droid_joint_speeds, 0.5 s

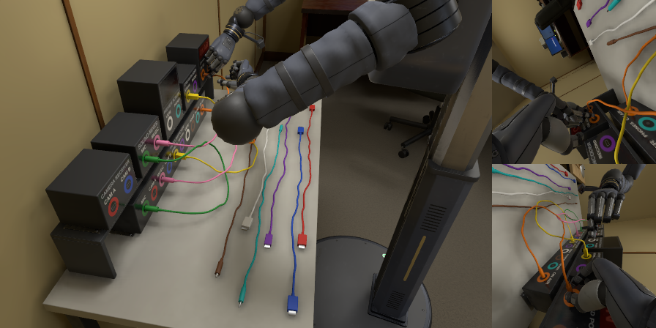R joints 86 36 -123 67 -7 34 31, 653 -159 166, 60 23 -77, -35 94 1, 0, tips 16 36 125, 18 56 126, 7 45 62, -10 43 56, -22 41 51. L joints 56 29 -96 101 -41 -28 20, 548 -65 201, 95 -22 -22, 22 97 0, 12, tips 15 -28 124, 15 -66 125, 6 -44 74, -10 -40 66, -21 -39 59. Torso joints 798. Base. Camera 90 866 673, 30 -73 -61, -92 -38 0

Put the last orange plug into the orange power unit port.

[-0.18, 0.04, 0.22, -0.14, 0.15, 0.16, -0.10, 0.99, 0.002, 0.020, -0.012, 0.006, -0.020, -0.015, 0.000, 0.000, 0.000, 0.000, 0.000, 0.000, 0.000, 0.000, 0.000, 0.00, 0.00, 0.00, 0.00, 0.00, 0.01, 0.00, 0.88, 0.000, 0.000, 0.000, 0.000, 0.000, 0.000, 0.000, 0.000, 0.000, 0.000, 0.000, 0.000, 0.000, 0.000, 0.000, 0.000, 0.000, 0.000, 0.000]
